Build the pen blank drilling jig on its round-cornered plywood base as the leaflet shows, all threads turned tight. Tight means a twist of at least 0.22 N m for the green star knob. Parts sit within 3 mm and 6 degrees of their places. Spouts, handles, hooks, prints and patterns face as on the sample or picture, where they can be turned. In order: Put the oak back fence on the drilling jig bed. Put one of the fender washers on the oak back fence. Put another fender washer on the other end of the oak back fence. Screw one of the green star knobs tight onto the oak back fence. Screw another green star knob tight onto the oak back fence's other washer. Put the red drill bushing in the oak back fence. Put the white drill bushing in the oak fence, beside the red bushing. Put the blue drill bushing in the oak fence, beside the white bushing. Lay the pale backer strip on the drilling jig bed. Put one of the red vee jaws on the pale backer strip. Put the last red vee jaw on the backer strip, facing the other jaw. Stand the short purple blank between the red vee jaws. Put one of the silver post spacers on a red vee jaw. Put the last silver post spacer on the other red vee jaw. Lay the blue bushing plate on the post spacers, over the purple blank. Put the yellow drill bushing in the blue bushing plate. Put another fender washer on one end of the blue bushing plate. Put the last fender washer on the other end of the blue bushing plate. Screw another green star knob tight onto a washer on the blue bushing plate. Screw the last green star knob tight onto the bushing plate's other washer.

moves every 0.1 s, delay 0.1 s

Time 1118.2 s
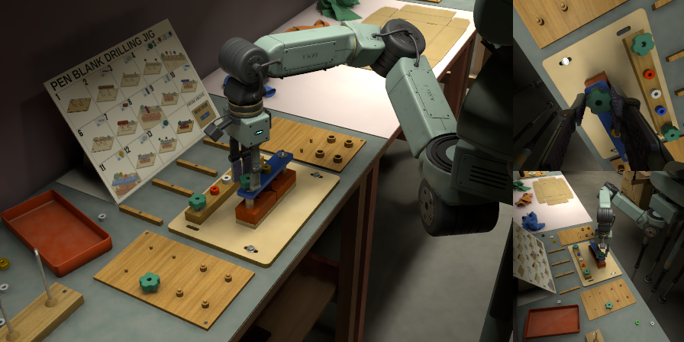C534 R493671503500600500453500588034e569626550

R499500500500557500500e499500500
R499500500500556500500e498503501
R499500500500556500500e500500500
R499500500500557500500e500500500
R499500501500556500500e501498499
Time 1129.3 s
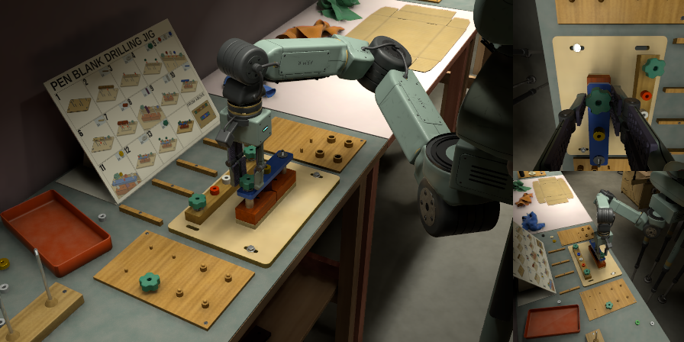C534 R493671503500600500414500550034e564636553

R500500500500541500500
R500500500500550500500
R500500500500552500500
R500500500500553500500e506488496
R500500500500552500500e502496498
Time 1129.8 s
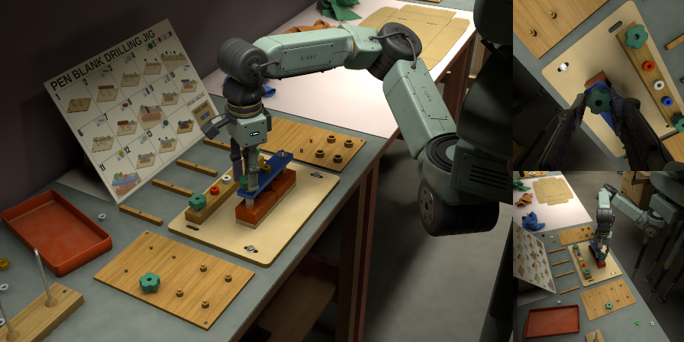C534 R493671503500600500468500595034e568626551

R500500500500552500500e500500500
R500500500500552500500e499502501
R500500500500552500500e500499499
R500500500500553500500e499501500
R499500500500554500500e499499499
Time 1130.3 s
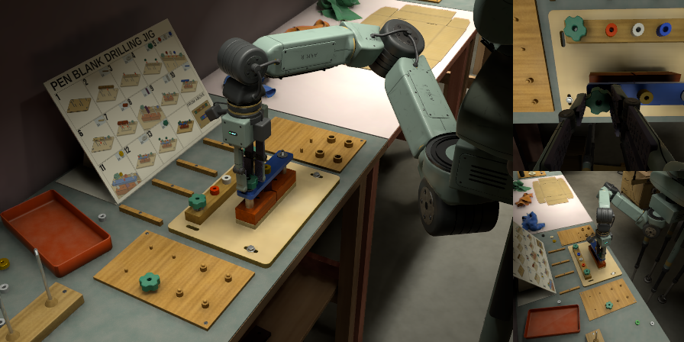C534 R493671503500600500559500580034e569626550

R499500500500550500500e498501500
R500500500500531500500
hold
hold
R500500500500502500500
